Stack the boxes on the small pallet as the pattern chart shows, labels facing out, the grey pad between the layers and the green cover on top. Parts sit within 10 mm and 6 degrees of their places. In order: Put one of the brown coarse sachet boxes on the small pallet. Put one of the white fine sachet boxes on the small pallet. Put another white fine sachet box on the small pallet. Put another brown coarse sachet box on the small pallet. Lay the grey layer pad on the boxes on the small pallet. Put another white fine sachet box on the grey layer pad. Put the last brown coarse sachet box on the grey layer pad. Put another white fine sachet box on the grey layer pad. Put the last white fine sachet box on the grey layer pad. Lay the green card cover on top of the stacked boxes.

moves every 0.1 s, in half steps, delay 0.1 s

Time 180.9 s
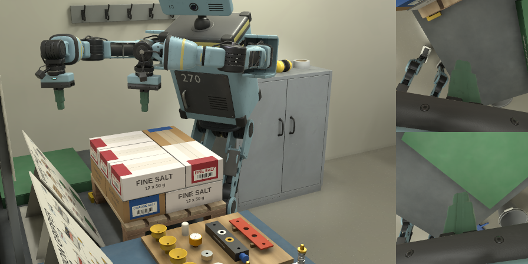C518 R372607652503600499401503514000e385562727 L451607641497600501401497514000e529559646

hold
R500514502500478500540 L500500500500510500540
R500532502500456502540 L500500500500520500540
R498544502498438502540 L500500502498526498540
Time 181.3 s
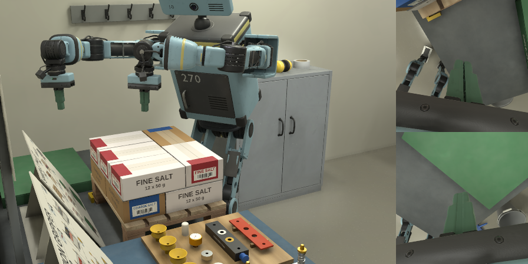C518 R372608652503600499400503507000e385562728 L451606641497600501402497517008e529559646

R496550502498426502540 L500500504498530498533
R496552502498422502500 L500500504498534500500
R496554502498422502500e496520504 L500500502498534500500
R498552500498422502500 L500500502498532498500
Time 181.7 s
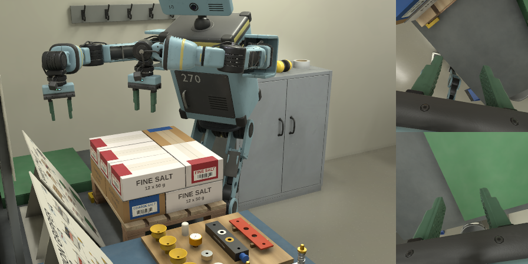C518 R371618653503600500410502456055e384568728 L451606642497600500408497539055e529560647

R500552498498422502500 L500500502498532498500
R500552498498422502500 L498500502500534500500
R500554498498422500500 L500500502500534500500
R502554498498422500500 L500500502498534500500
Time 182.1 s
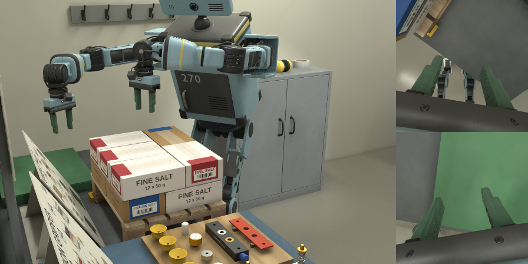C518 R371630653502600500450501414055e384573728 L451606642498600500421499561055e529560647

R504552498498420502500e507520493 L500500502498532500500e502494500
R504552498498420502500e507518493 L498500500498532500500
R506554497498424500500e509522491 L498500500498532500500
R506568497500432500500 L500502500498530500500
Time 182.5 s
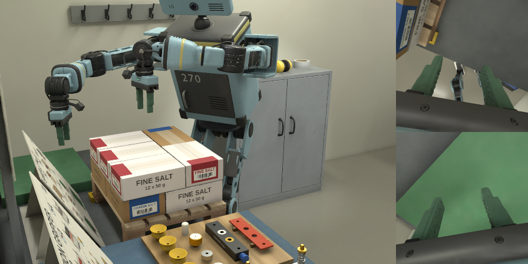C518 R371641652502600501507501400055e386578727 L451606642498600499438499579055e529559647

R504574498498444500500 L500500500498524500500
R502574500500466500500 L500500500500514500500
R498560500
R500540498
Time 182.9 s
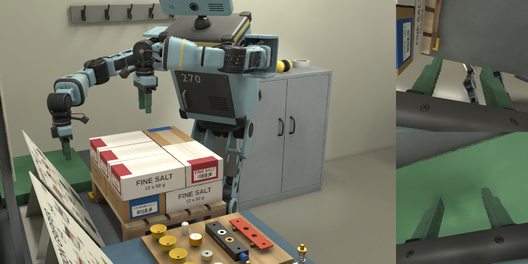C518 R372656652503600502546500411055e389586724 L451607642497600499453500588055e529560647

R500524500
R500512500
hold
hold
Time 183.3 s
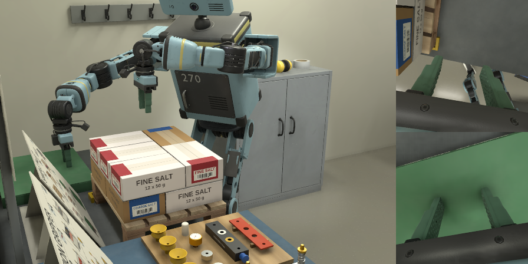C518 R372662652503600502547500412055e392588722 L451606643497600499453500588055e529560647

hold
hold
hold
L498500498
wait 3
R519508506498500498500
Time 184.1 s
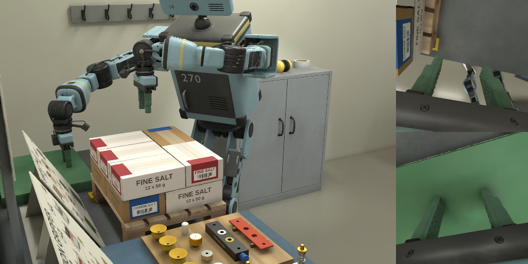C518 R372662652502600502547501412055e392588722 L451606642497600499453500588055e529560647

R540508516
R560508530498500496500
R575508538e461498549
R583510541e468496542
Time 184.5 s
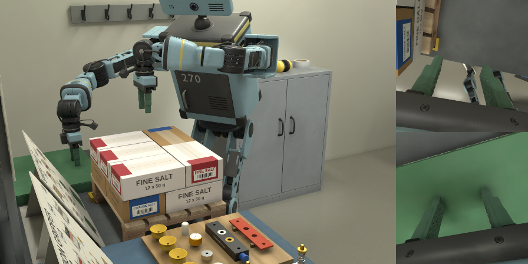C518 R381662656502600501547500412055e387588728 L451606642497600499453500588055e529560647

R585510543
R585510543
R583510543
R583510543
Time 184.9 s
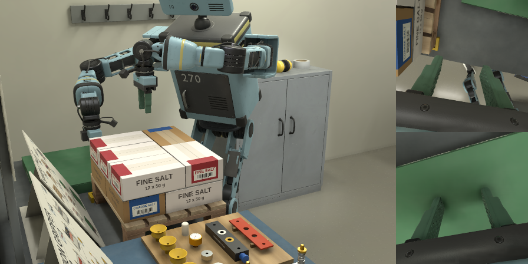C518 R399662664502600501547500412055e381587736 L451606642497600499453500588055e529560647

R585510543
R586510545
R584510545e498506504
R584510545
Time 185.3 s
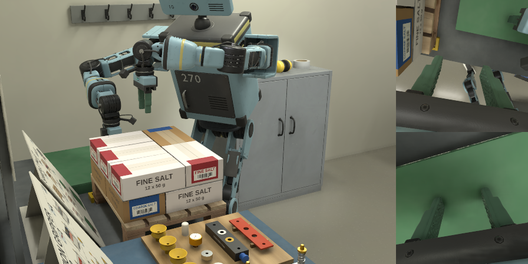C518 R416662673501600500547500412055e380589739 L451606642497600499453500588055e529560647

R583510543
R579510539
R569510537
R554510530
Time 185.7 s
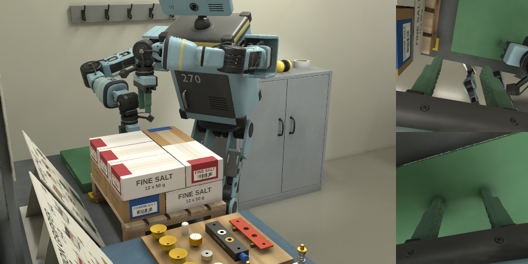C518 R432662681501600500547500412055e381590737 L451606642497600499453500588055e529560647

R541508524
R532502519502500496500
R524492513 L500502500
R502470502 L501508508
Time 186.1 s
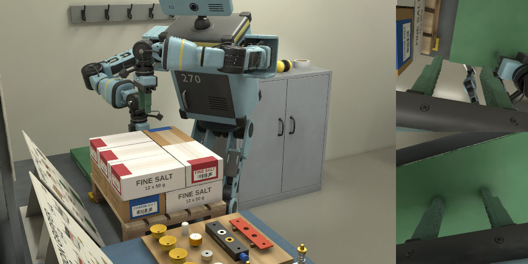C518 R440662685502600501547500412055e383592735 L451607642497600499453500588055e529560647

R477452489 L502520522
R438464467e483468514 L505546548
R408486448e484474516 L510570569
R393498442e489484513 L511580579500500500500
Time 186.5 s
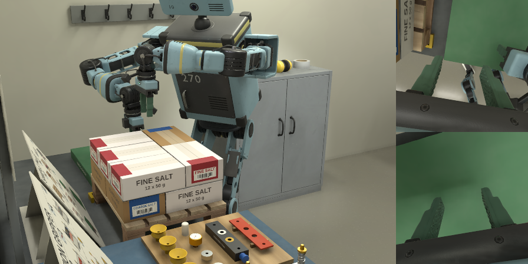C518 R431654680503600501547499412055e380587737 L452613650497600498453500588055e529562646

R391502442e495490507 L509580581
R391500440498502500500 L509578583
R391502442 L511582583
R391502440498500502500 L509580583e483538510
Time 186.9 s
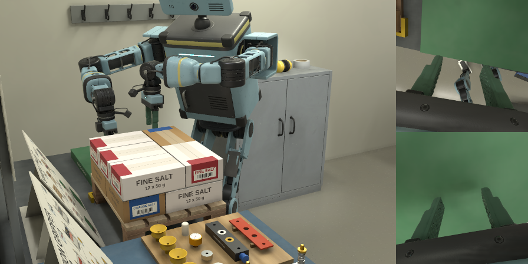C518 R408654668504600501546499411055e379585738 L454631668497600498453500588055e529571646

R393502442 L509578581
R399500445 L510572575
R408500448 L510568571
R427500458 L506554558
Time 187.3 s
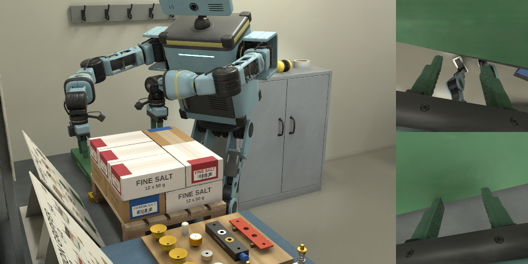C518 R385655655504600501547499411055e383585732 L456647685497600498453500588055e525581649

R449502472 L504538540
R472500483 L504520522
L501508508
hold
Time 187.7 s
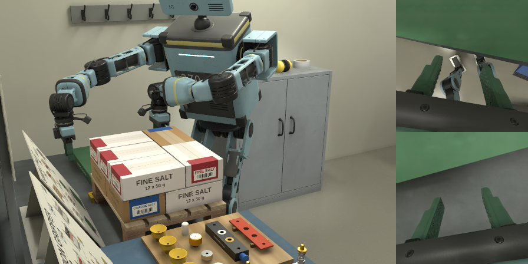C518 R375655650504600501547499412055e390585723 L457655693497600498453500588055e522587652

R500502500 L500500500
hold
R512510503500500502500 L508508501
R527520507502500504500 L516520502
R525536507e500510504 L510536499
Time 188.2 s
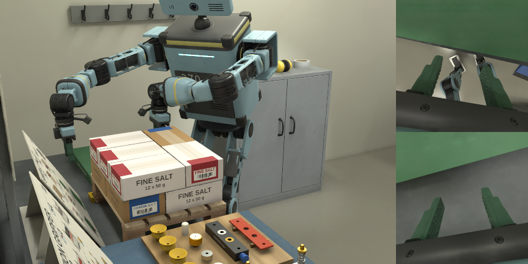C518 R377656650503600501547499412055e389586724 L458656693497600499453500588055e523588652

R517548506 L498548496
R515542506 L487542493
R517526510 L483524492
R517508510 L483508490
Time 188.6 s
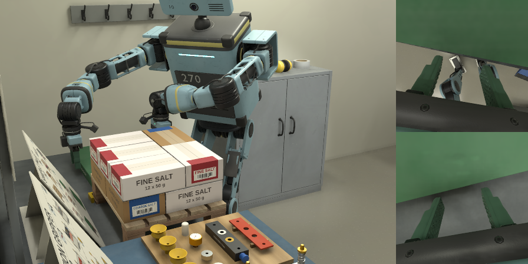C518 R381664652502600502547501411055e390589724 L458664692498600499453500589055e523592653

R515502510 L485502492e489494505
R515502504 L487500493
hold
R517504504 L487498491
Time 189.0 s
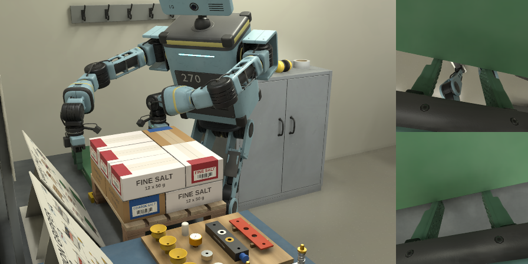C518 R382665653500600501547500411055e388589727 L456665692499600500454500589055e521592654

hold
hold
R516484502 L487480491
R518460502 L487456491
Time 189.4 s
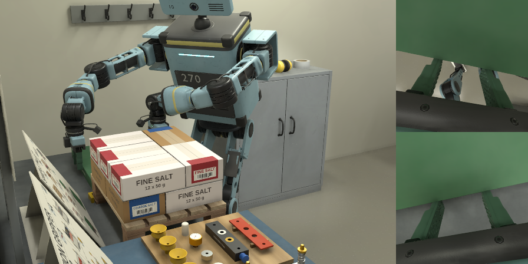C518 R382665653500600500547500412055e388589727 L456665692499600500454500589055e521592654

R519430504 L487424491
R519410504 L489404493
R519396504e483448508 L489392491e498436486
R519394504e487446506 L489388491
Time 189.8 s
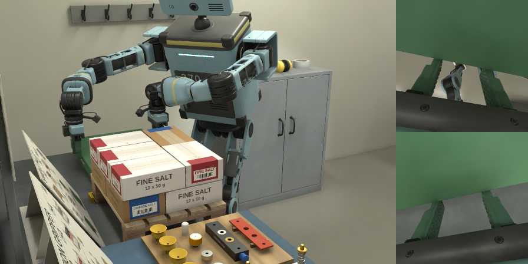C518 R382651653499600500547501412055e385583729 L456652692500600500454500589055e521585652

R519394504e492450503 L489386491
R519392504e496452500 L489386491
R519392504e498452502 L487388491
R517394504501502494500e502452496 L487388489
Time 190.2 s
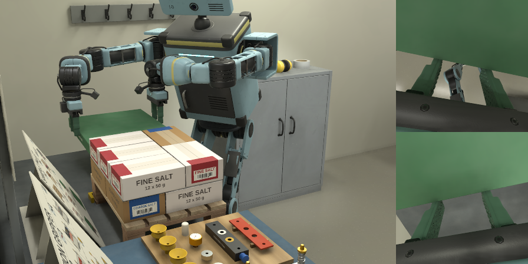C518 R382628653499600500547501411055e383571730 L456628692500600500454500589055e521571650

R509394507501506494500e502452502 L486390481497506506500
R497404512503514494500e504456500 L482400468497514506500
R478440523503528492500e494474515 L475434440499528506500
R461472531501540492500 L467466417499540506500
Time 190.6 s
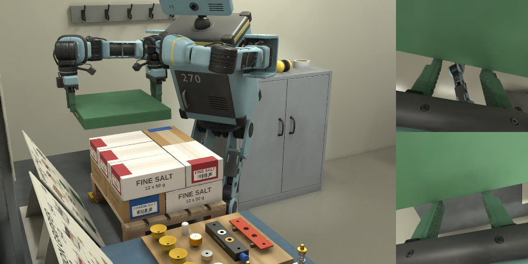C518 R380606654499600500542501409055e383561730 L456606689500600499458501591055e521559650

R469496528501538492500 L465488423499536506500
R486496518499526494500 L470492445499524506500
R505498508499512494500 L479494472499512508500
L485496490
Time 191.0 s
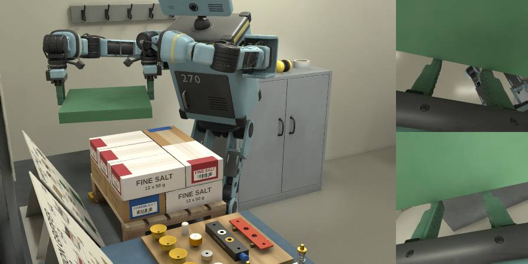C518 R370603660500600500518500402055e380560735 L452602675501600500482500598056e523559649

hold
hold
R520500498501500494500
R520498498 B501501501
B502502501
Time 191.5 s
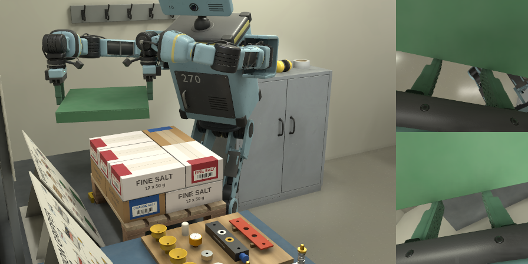C518 R369603660500600500516500401055e379560735 L452602673500600499484501599056e524559649

B503502502
B504502503
B505503504
B506504504
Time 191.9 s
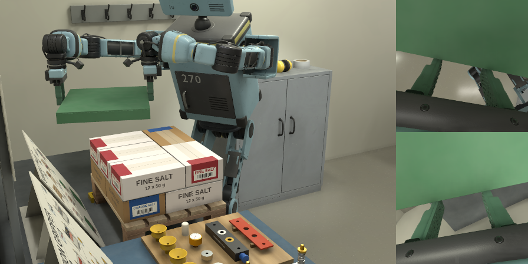C518 R370602658500600500517500401055e380560733 L453602672500600500483500599056e525559648

B507505505
B508505506
B508505506
B508505506
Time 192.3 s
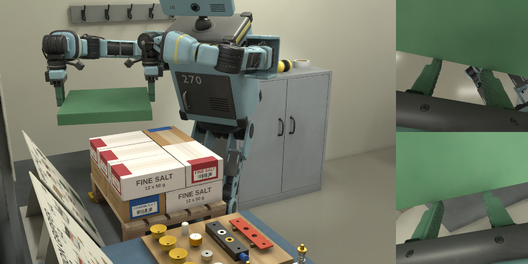C518 R372602652500600500518500402055e381560727 L454602667500600500482500598056e527559644

B508506506
B509506507
B509505506
B508505506
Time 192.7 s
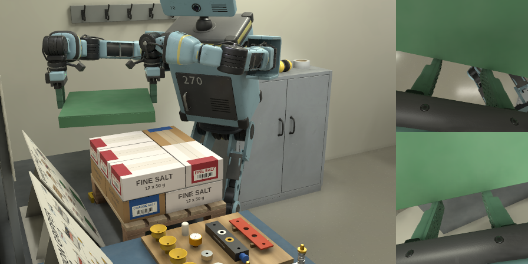C518 R375602645500600500520500402055e382560720 L457602662500600499480500598056e530559640

B508505506
L486496500 B507505506
B506504505
B505504504
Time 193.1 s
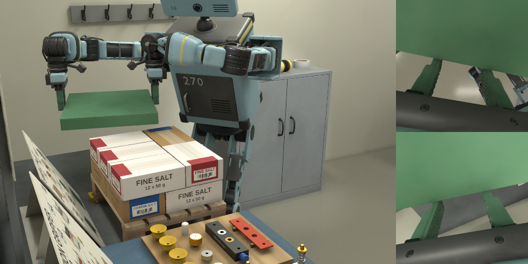C518 R378602638500600500522500402055e383560713 L459602656500600500478500598056e533559636

B505503503
B504502502
B503501502
hold
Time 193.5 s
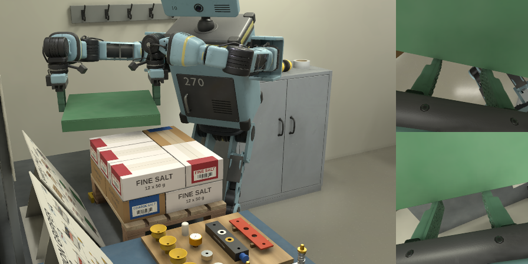C518 R379602635500600500523500403055e384560710 L460602654500600500477500597056e534559634

hold
B500501500
hold
B502501501
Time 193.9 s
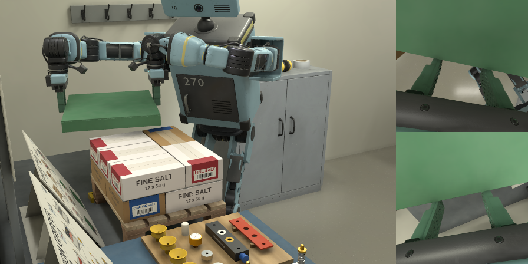C518 R379602634500600500523500403055e384560710 L460602653500600500477500597056e534559634

B503502502
B503502503
B503502503
B504503503
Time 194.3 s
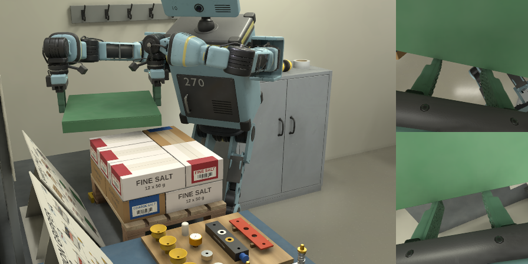C518 R380603632500600500524500403055e385560708 L461602652500600500476500597056e535559633

B505503503
B505503503
B505503504
B506504504
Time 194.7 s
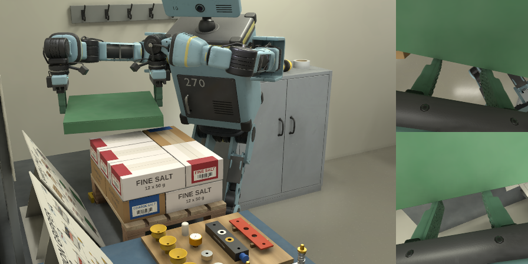C518 R381602628500600500525500403055e385560704 L463602649500600500475500597056e536559631

B506504505
B506504505
B507505505
B508505505
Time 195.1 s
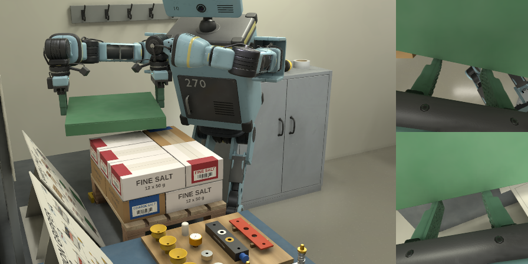C518 R384602623500600500526500403055e387560698 L465602645500600500474500597056e539559627

B508505506
B508505506
B508505506
B508506506
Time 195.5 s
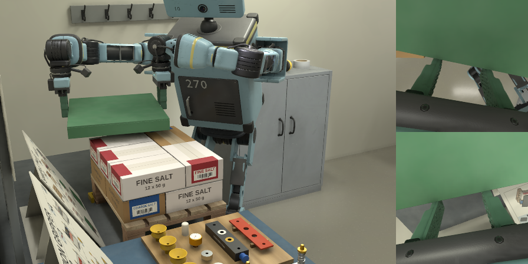C518 R387603617500600500528500404055e388560693 L467602640500600500472500596056e541559624

B509506507
B509506507
B509506507
B509506506
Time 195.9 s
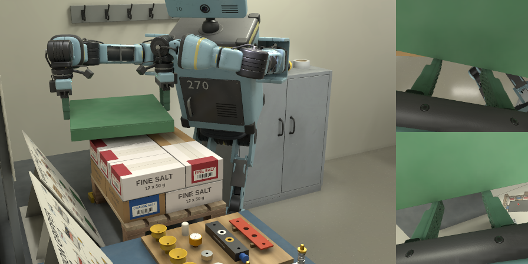C518 R390602610500600500530500404055e390560686 L470602635500600500471500596056e545559621

B509506507
B509506507
B509506507
B509506506
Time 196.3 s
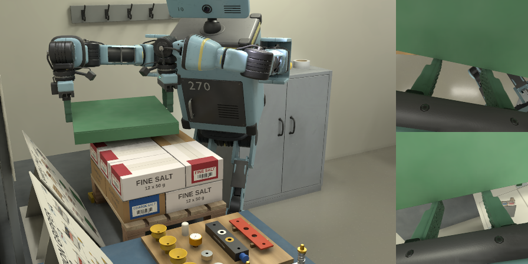C518 R394602603500600500532500405055e392560679 L473602629500600500469500595056e548559617

B509506507
B509506507
B509505507
B509505506
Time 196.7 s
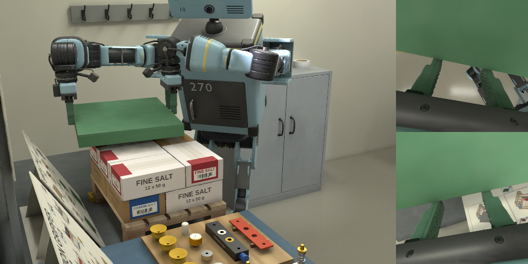C518 R398602596500600500533500406055e395560672 L477602624500600500467500594056e552559613

B508505506
B508506506
B508506506
B508505505
